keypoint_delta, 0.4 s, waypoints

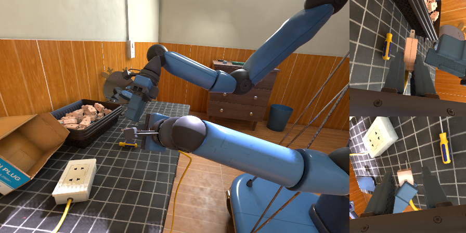R -118 230 500, -29 80 -53, 13 58 81, 42. L -94 265 464, -61 41 68, 8 -82 56, 15. Camera 879, 3 40 91, 100 -7 0

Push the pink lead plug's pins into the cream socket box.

R516488506453487516454487516 L473486462493529479513506506
